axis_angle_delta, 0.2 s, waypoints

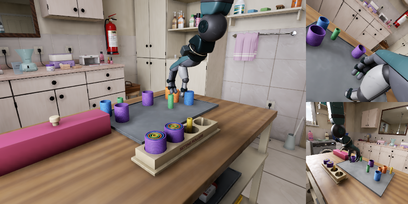R 554 -61 112, 3 3 -100, 98 -19 2, 33, tips 15 23 125, 24 71 125, 6 71 126. Camera 138 417 274, 72 -62 -30, -66 -75 -2

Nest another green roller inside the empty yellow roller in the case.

position: 4.3 -3.2 0.1; rotation: -0.47 0.32 -0.82 1.8; gripper: 3.3; thumb: 0.0 0.0 0.0; index: 0.0 0.0 0.0; middle: 0.0 0.0 0.0
